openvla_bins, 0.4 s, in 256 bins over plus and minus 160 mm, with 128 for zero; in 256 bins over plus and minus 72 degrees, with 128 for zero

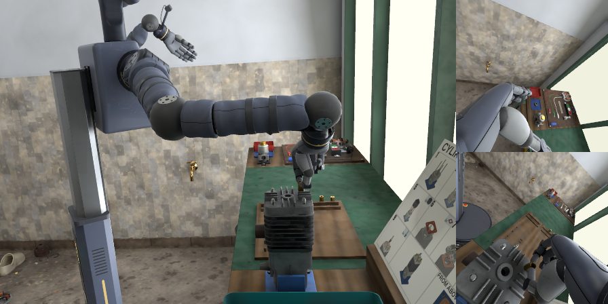R 173 82 931, 6 96 26, -7 -25 97, 2, tips 18 34 106, 19 58 108, 7 44 69, -10 40 61, -21 40 55. L -156 -453 1814, 85 52 -4, -1 -6 -100, 96, tips 15 12 123, 21 -106 124, 4 -106 125, -13 -107 122, -28 -104 102. Base. Camera 576, -7 -96 -26

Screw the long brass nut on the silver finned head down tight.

128 129 126 133 210 150 0 128 129 128 128 128 128 128 128 125 128 128 126 127 129 126 128 128 128 128 128 128 255 128 128 128 128 128 128 128 128 128 128 128 128 128 128 128 128 128 128
